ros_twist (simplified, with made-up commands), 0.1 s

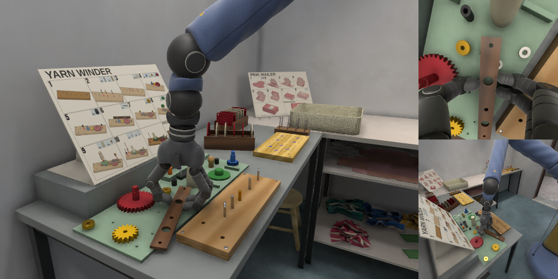R 634 -550 15, 10 -1 -99, -96 -27 -9, 29, tips 0 -27 159, 15 25 160, -15 25 160. Base. Camera 320 -13 373, 38 -88 -29, -92 -39 0

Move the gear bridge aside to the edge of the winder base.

twist: {linear: {x: 0.000, y: 0.000, z: 0.000}, angular: {x: 0.00, y: 0.00, z: 0.00}}
gripper: {position: 0.028}
thumb: {thumb_x: 0.000, thumb_y: 0.034, thumb_z: -0.017}
index: {index_x: 0.000, index_y: -0.017, index_z: -0.009}
middle: {middle_x: 0.000, middle_y: -0.017, middle_z: -0.008}
cmd_vel: {linear: {x: 0.000, y: 0.000}, angular: {z: 0.00}}
